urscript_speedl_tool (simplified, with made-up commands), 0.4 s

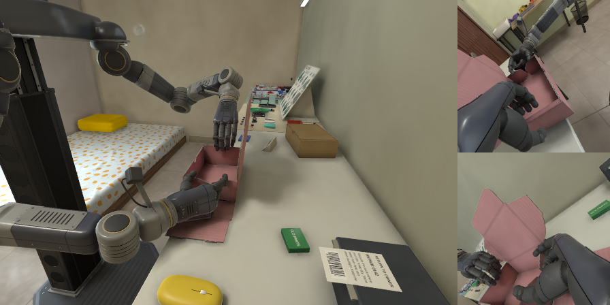R -48 285 502, 15 7 99, 99 -9 -14, 42, tips 25 9 125, 16 88 126, 6 43 73, -10 41 65, -21 39 58. L -23 276 711, -1 100 -9, 13 10 99, 39, tips 15 -21 124, 22 -75 125, 4 -75 125, -12 -75 121, -27 -77 109. Base. Camera 1149, 0 39 92, 100 -1 0

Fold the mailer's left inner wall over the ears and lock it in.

right: speedl(in_tool([0.000, 0.000, 0.001, 0.00, 0.00, 0.00]), a=5)
right: rq_move(152)
right: set_thumb([0.002, 0.008, 0.000])
right: set_index([0.001, -0.006, 0.000])
right: set_middle([0.000, 0.000, -0.007])
right: set_ring([0.000, 0.000, -0.007])
right: set_little([-0.001, 0.000, -0.005])
left: speedl(in_tool([-0.010, 0.043, 0.013, 0.16, -0.01, -0.03]), a=5)
left: rq_move(150)
left: set_thumb([0.000, 0.000, 0.000])
left: set_index([-0.002, 0.002, 0.000])
left: set_middle([0.000, 0.000, 0.000])
left: set_ring([0.000, 0.000, 0.000])
left: set_little([-0.002, 0.000, 0.000])
set_base([0.000, 0.000, 0.000])
